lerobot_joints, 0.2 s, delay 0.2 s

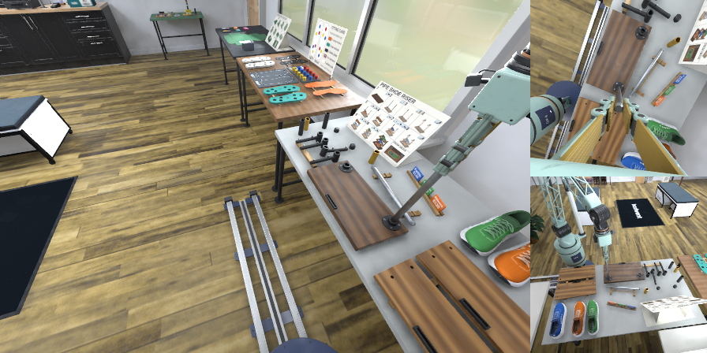R joints -9 16 111 0 53 120, 650 94 355, 0 0 -100, 94 -35 0, 20. Torso joints 23. Base. Head 37 48. Camera 43 258 731, 53 41 -74, 61 -80 0
{"j1.pos": -8.7, "j2.pos": 16.3, "j3.pos": 110.9, "j4.pos": -0.4, "j5.pos": 52.8, "j6.pos": 119.5, "grip.pos": 11, "t1.pos": 23.1, "forward.pos": 0.0, "left.pos": 0.0, "turn_left.pos": 0.0, "pan.pos": 37.3, "tilt.pos": 47.9}

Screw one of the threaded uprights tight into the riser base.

{"j1.pos": -8.8, "j2.pos": 16.3, "j3.pos": 110.8, "j4.pos": -0.3, "j5.pos": 53.1, "j6.pos": 158.5, "grip.pos": 0, "t1.pos": 23.2, "forward.pos": 0.0, "left.pos": 0.1, "turn_left.pos": 0.0, "pan.pos": 37.2, "tilt.pos": 47.9}
